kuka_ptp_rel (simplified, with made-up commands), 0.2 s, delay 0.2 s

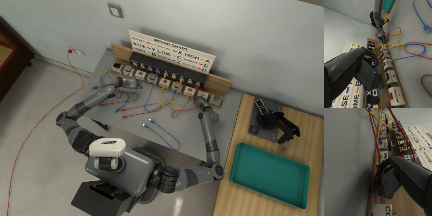R joints 28 57 -41 91 89 -21 -78, 682 -245 829, 69 0 -73, 21 96 19, 3, tips 17 32 106, 25 57 108, 6 45 63, -14 42 57. L joints 8 58 -6 133 69 -59 -41, 535 198 1007, 54 0 -84, -23 96 -15, 15, tips 18 -24 108, 26 -68 109, 6 -43 74, -13 -40 66. Torso joints 647. Base. Camera 94 -193 2108, 31 14 -94, 40 -91 0

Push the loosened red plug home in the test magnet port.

R: PTP_REL {A1 0.19, A2 -0.43, A3 2.19, A4 -1.46, A5 6.35, A6 -4.51, A7 -8.06}
R: GRIP(12.9)
R: SET_thumb({thumb_x 0.4, thumb_y -0.2, thumb_z 1.6})
R: SET_index({index_x 0.2, index_y 1.0, index_z 0.6})
R: SET_middle({middle_x 0.0, middle_y -1.0, middle_z 7.2})
R: SET_ring({ring_x -0.2, ring_y -0.9, ring_z 7.1})
L: PTP_REL {A1 0.18, A2 -0.04, A3 -0.18, A4 -0.06, A5 -0.12, A6 -0.02, A7 0.11}
L: GRIP(15.4)
